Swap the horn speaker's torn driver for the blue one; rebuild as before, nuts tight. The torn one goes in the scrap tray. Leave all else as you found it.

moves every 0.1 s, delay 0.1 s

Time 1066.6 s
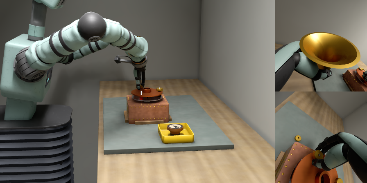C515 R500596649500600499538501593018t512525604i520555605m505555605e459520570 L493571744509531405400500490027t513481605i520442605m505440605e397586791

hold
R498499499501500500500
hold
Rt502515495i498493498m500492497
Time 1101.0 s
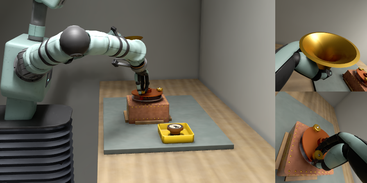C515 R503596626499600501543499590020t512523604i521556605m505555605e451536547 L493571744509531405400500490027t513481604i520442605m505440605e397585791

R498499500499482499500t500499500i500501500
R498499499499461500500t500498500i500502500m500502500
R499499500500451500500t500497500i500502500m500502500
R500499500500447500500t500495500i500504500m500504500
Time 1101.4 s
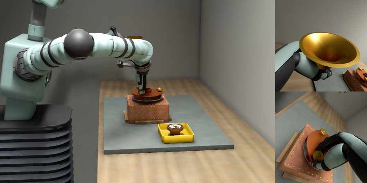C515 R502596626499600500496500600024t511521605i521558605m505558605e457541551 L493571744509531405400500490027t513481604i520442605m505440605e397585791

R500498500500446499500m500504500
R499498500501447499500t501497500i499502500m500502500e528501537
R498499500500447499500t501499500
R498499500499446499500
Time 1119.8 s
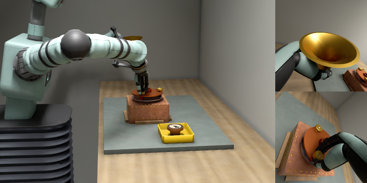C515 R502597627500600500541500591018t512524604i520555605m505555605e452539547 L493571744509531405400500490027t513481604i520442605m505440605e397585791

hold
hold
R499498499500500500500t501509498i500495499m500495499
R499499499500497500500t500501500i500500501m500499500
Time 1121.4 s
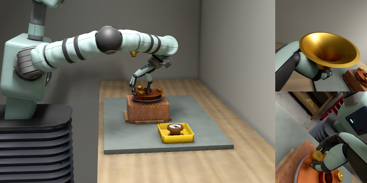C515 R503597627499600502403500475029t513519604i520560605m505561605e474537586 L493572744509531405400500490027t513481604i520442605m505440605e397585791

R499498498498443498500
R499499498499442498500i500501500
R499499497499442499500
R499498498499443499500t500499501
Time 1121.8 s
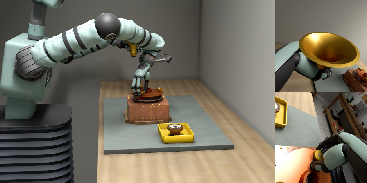C515 R503597627500600500458500409030t513519604i520560605m505561605e471527594 L493571744509531405400500490027t513481604i520442605m505440605e397585791

R498498499500444500500
R498498499500444500500
R499498498500443500500
R499499498500444500500
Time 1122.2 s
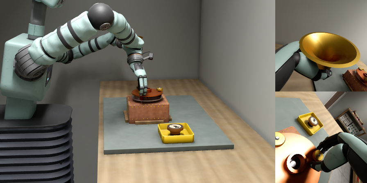C515 R502597627500600500543500410031t513518605i520560605m505561605e466519587 L493571744509531405400500490027t513481604i520442605m505440605e397585791

R499499498501444499500
R499499498501444500500
R499499498500444500500
R499499498501444500500
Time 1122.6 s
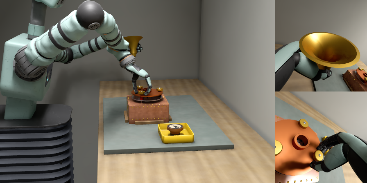C515 R502597627500600500597500475031t513518605i520560605m505561605e459519569 L493571744509531405400501490027t513481604i520442605m505440605e397585791

R499499498501444500500
R499499498501445500500t500502500m500499500
R500498498501462500500t500506500i500496500m500495500
hold
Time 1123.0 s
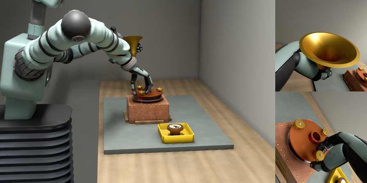C515 R502597627500600500587500548028t513520605i520560605m505560605e451526553 L493571744509531405400500490027t513481604i520442605m505440605e397585791

R501499499t500505500i500496500m500495500
R500499499501502500500t500501500i500501500m500499500
R499499499500518500500t500507498i500498500m500497499
R498499499500540501500t501515495i499494498m500494497e514488525
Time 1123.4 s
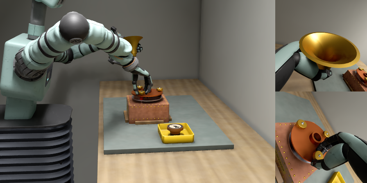C515 R502597627500600500592500540022t513523605i520557605m505557605e451526554 L493571744509531405400500490027t513481604i520442605m505440605e397585791

R499499500500553500500t502519493i499491497m500491496
R500499500500557500500
R500498500500558500500t502518494i499491498m500490497
R500498499499558499500t503518494
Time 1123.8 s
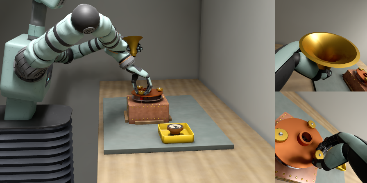C515 R502597627499600501592501460018t512525604i520556605m505556604e460520571 L493571744509531405400500490027t513481604i520442605m505440605e397585791

R500499499499558499500 Lt500488497i500505499m500507497
R500499499500558500500m499492497
R499499499500558500500
R499499498500558500500
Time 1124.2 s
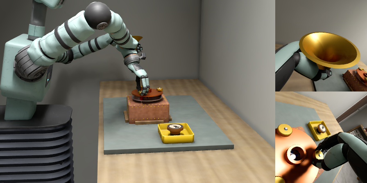C515 R502597627500600501528501404018t512525604i521555605m505556605e467521589 L493572744509531405400500490027t513481604i520442605m506440605e397585791

R499499498500558500500
R499499498500557500500
R499499498500556500500
R498499498500556501500
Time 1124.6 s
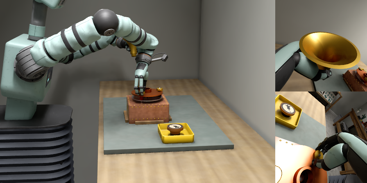C515 R503597627501600500444501417018t512525604i521555605m505555605e472528594 L493572744509531405400500490027t513481604i520442605m506440604e397585791

R498499498500557501500
R498499499500557500500
R498499498500557500500
R498500498501557500500
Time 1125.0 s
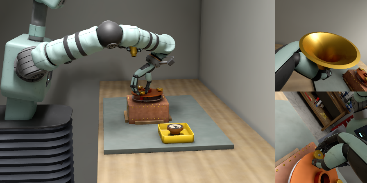C515 R503597627500600500401500490018t512525604i521555605m505555605e474538584 L493571744509531405400500490027t513481604i520442605m506440604e397585791

R498500498501557500500
R498500498500557500500t505519493
R498500499500557500500e480511456
R498500499501557500500 Lt502487497m499507498
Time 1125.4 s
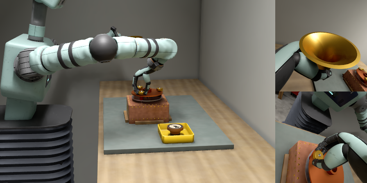C515 R503597626500600499428501570018t512525604i521555605m505556605e468545564 L493571744509531405400500490027t513481604i520442605m506440604e397585791

R498500499501557500500
R498500499501557499500
R498500500501556499500
R498500500501553499500
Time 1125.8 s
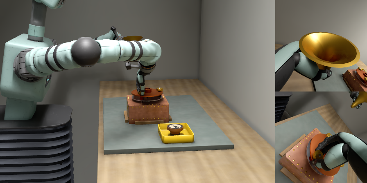C515 R502597626499600499507501600018t512525604i521555605m505556605e456544549 L493571744509531405400501490027t513481604i520442605m505440605e397585791

R499499500501540499500e485485492
R499499500501519500500t505518494i498491497
hold
hold
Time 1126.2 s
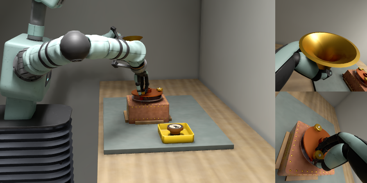C515 R502597626500600501542500591018t512525604i521555605m505556605e452540546 L493571744509531405400500490027t513481604i520442605m505441605e397585791

hold
Rt503510498i499496499m500496499
R499499500500498500500t500501500i500500501m500500501
R499499499500480500500t500499500i500501500m500501500
R499500499499460500500t500499500i500502500m500502500
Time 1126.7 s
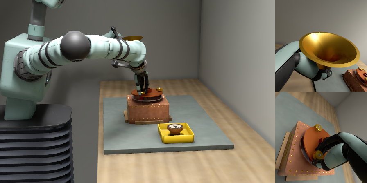C515 R502597626500600500536500593020t512524604i521556605m505556605e453541547 L493571744509531405400501490027t513481604i520442605m505441605e397585791

R500500500500449500500t500498499i500502499m500502499
R498500501500444500500t500497500i500502500m500505500
R497500501500442500500t500497500i500502500m501506500
R498499500500442500500i500503500m500504500
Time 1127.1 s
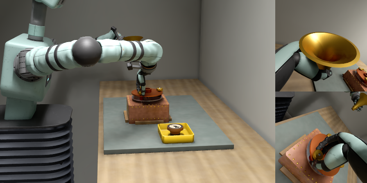C515 R503597626500600500461500592025t512522604i521559605m504559605e464546557 L493572744509531405400500490027t513481604i520442605m505441605e397585791

R499499500500442500500
R499500500500443500500t500499500m500499500
R499500501499443500500i500499500m500498500
R499500501499442499500t499498500i500498500
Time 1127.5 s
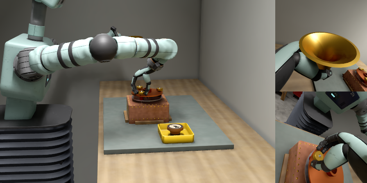C515 R503597626500600501404500529028t513521604i521561605m505562605e473542577 L493571744509531405400500490027t513481604i520442605m505441605e397585791

R499499501500442499500t498498500
R498499500499443500500
R498499499499443500500 Lt500488498i499506499m501506499
R498499498499442500500t498499500
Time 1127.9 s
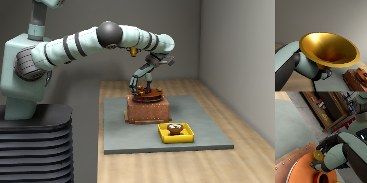C515 R503597627500600501416501446028t512520604i521560605m505560605e473532591 L493572744509531405400500490027t513481604i520442605m505440605e397585791

R499499498499442499500
R499499499499442499500
R498499499500442500500
R498499499500443500500
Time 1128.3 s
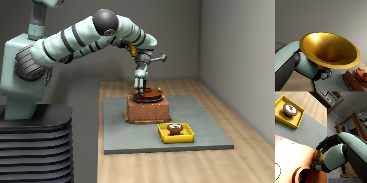C515 R502597627500600501489501401028t512519604i521560605m505560605e469523592 L493571744509531405400500490027t513481604i520442605m506440605e397585791

R499499499500444499500
R499499498500444499500
R499499499500444500500
R499499501500443500500t500498501i501496500m501501501
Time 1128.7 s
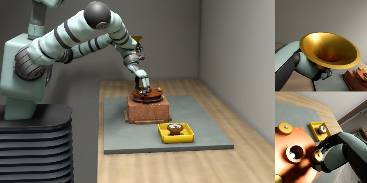C515 R502597626500600500569500427032t511519604i519566606m505560605e463518578 L493571743509531405400501490027t512481604i520442605m506440605e397585791

R501499503501442499500t501505500i501494500m501498500
R501499505501442500500t502513497i503489498m500494498 Lt502487497m499507498
R501499508500442500500t503520494i505486498m500491497
R501499511501442500500t502514496m501493498
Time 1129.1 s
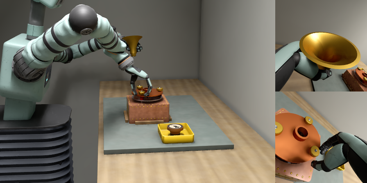C515 R502597623499600500600501504023t513526603i512566605m504558604e453524557 L493571742509531406400501491027t513481604i520442605m506440605e397585791

R499499514501457500500t501506498
Rt500504499i507491499m501496499
Rt500505499i504497500m501496499
R496499507501500501500i502492499
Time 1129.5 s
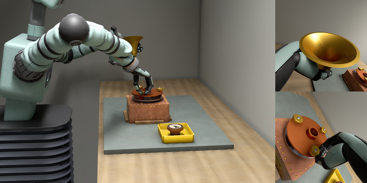C515 R503597626501600500587500549011t505531601i518558604m505551602e451527552 L493572744509531405400500490027t513481604i520442605m505440605e396586791

R496500502501516501500t510512497m500496499
R496500502501537501500e515488524
R497500504500549501500t511512497i499491498m500493499e521484536
R498500504500553500500t510509498e523485544
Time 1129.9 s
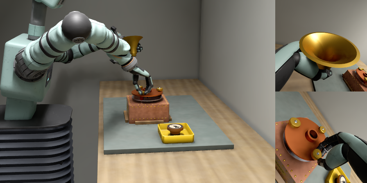C515 R503597626500600500599500516007t503535600i520557605m505551603e455523560 L493571743509531405400500490027t513481604i520442605m505440605e397585791

R498499504500555500500t511506499m500495499
R499499504500556500500t511502500i499494499m500498499
R500499504500555500500t510498502i499496500m500499500
R500499504499555500500t510497503i500497500
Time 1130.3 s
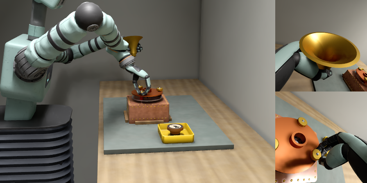C515 R502597626500600501580501440003t503537600i520555605m505549603e463519579 L493571743509531405400501490027t513481604i520442605m505440605e397585791

R501499504499555500500t510495503i500498500m500501501
R501500503500555500500t510495503
R502500503500555500500
R503500502500556500500i500499500
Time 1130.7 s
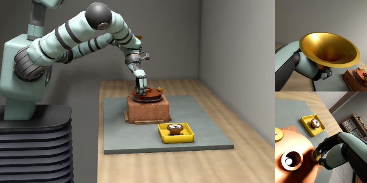C515 R501597626500600501512501401007t502532602i520554605m505550604e468522592 L492571744509531405400501490027t513481604i520442605m505440605e397585791

R503500500500556500500t511498502
R502500499500555500500m500499500
R502500498500555500500i500499500
R501499497500556500500
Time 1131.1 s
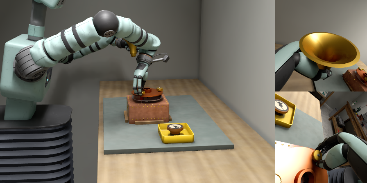C515 R502597627500600501436501423015t503527603i521555606m505554606e473530593 L493571744509531405400500490027t513481604i520442605m505440605e397585791

R501500497500556500500
R501501498500555501500t508504500
R500501498500555501500t509506500
R499501499500556500500t508503500m498492498
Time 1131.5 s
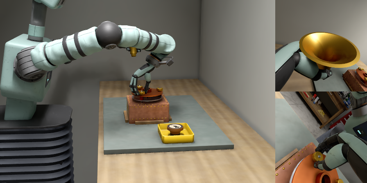C515 R503597626500600500400500493023t506522605i520554606m508562607e474539580 L493571744509531405400501490027t513481604i520442605m505440605e397585791

R499501502501556500500t508503499m497491497
R501501505501555501500t506503499m495489497
R503500507501540501500t502501500m494488497
R505500509501519500500m492487496
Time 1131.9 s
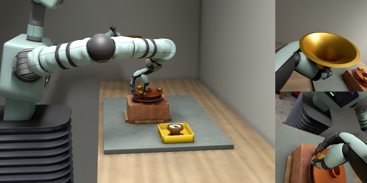C515 R501597623500600500424500565020t514525604i520554605m512561607e468546563 L492570742509531406400501491027t513481604i520442605m505440605e397586791

Rt499499500m492486495
Rm492486495
Rt499498500i500502500m492486494
Rt499493500i500507500m492491495
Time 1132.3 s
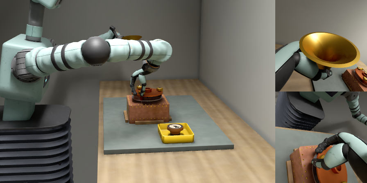C515 R500597624499600500429500570019t513524604i520553605m511559606e468546562 L492571742509531405400501490027t513481604i520442605m505440605e397586791

Rt499492500i500509500m491493495
Rm491494495
Rt500497500m490493495
hold
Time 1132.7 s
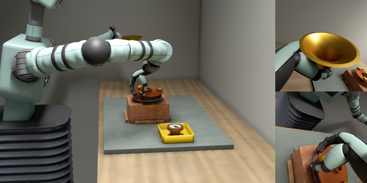C515 R500597623499600499428500570031t512517604i521560605m511561604e468546563 L492571742509531405400501490027t513481604i520442605m505440605e397586791

Rm489492496
hold
hold
Rm488492497
hold
hold
hold
hold
Rm488492498
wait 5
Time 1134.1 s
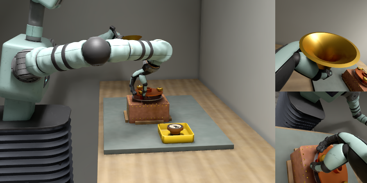C515 R500597623500600500428500570032t512516604i521561605m510561605e468546563 L492571742509531405400501490027t513481604i520442605m505440605e397586791

hold
hold
Rm489493498
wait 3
Lt500488497
hold
Rm489493499
hold
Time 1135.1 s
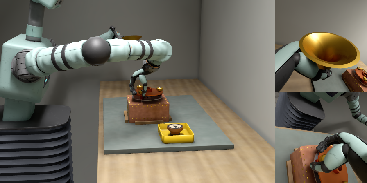C515 R500597623500600500428500570032t512516604i521561605m510561605e468546563 L492571742509531405400501490027t513481604i520442605m505440605e397586791

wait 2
Rm489494498
hold
Rm489495498
hold
Rm489495498
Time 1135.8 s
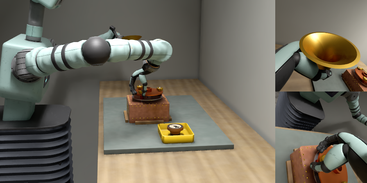C515 R500597624500600500428500570032t512516604i520561605m510561605e468546563 L492571742509531405400501490027t513481604i520442605m505440605e397586791

hold
R507500508501503500500m489495499
R504500504500502500500
R503499502500501499500
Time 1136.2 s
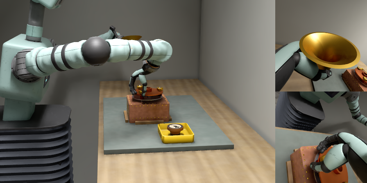C515 R499597623499600500428500569033t512516604i520562605m506561605e467546562 L492571743509531405400501490027t513481604i520442605m505440605e397586791

R503497501m491496499
R503494501501502499500
R504490502m495496499
R504487504
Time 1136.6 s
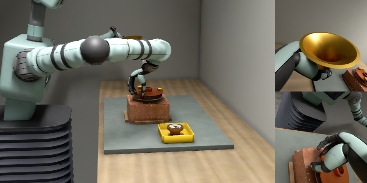C515 R499596622500600500426500568033t512516604i520562605m500561605e466545560 L493571743509531405400501490027t513481604i520442605m505440605e397586791

R503486504m498497498
R500490502m503501500
Rm506504501 Lt502487498
Rm506504501
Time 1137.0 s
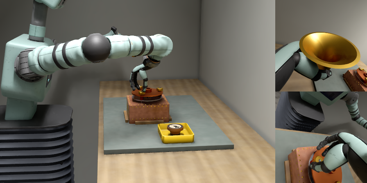C515 R500592624500600500428500569032t512516604i520562605m501559605e466543560 L493572744509531405400500490027t513481604i520442605m505440605e397585791

R498499498
Rm502501500
hold
hold
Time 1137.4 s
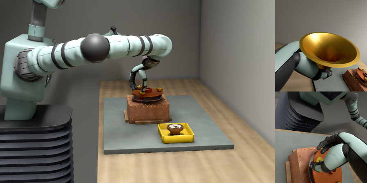C515 R500592623500600500428500569033t512516604i520562605m505562605e465543560 L493571744509531405400500490027t513481605i520442605m505440605e397585791

R499499500
hold
hold
R503500504488486506500
R506501510476472511500
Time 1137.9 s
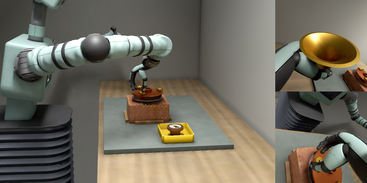C515 R500592623499600498426501567033t512516604i520562605m505562605e469542566 L493571744509531405400501490027t513481605i520442605m505440605e397585791

R507500515470468510500
R505498515470471506500
R501496509481482502500
R498497501
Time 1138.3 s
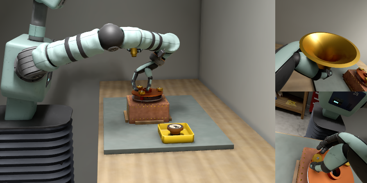C515 R503593628496590456404509527033t512516604i520562605m505562605e475536596 L493572744509531405400500490027t513481605i520442605m505440605e397585791

R498499496499499500500
hold
hold
hold
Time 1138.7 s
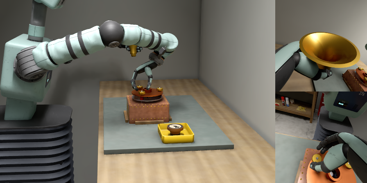C515 R503592627497589454404510525033t512516604i520562605m505562605e475536597 L493571743509531405400500490027t513481605i520442605m505440605e397585791

hold
R497498499
hold
hold
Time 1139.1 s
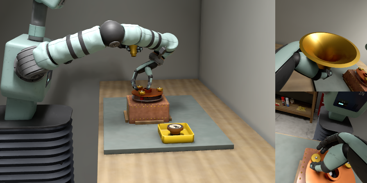C515 R503592628497589454404510525033t512516604i520562605m505562605e475536597 L493571744509531405400500490027t513481605i520442605m505440605e397585791

hold
hold
R498503499
R498508499
